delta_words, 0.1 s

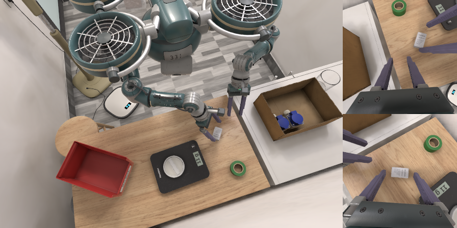R 150 789 250, 49 85 -19, -36 0 -93, 80. L 239 777 324, 2 85 -53, -100 0 -3, 40. Camera 838, -5 92 39, 100 6 0

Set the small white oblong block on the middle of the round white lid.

R right 3 down 8 near 2 L right 0
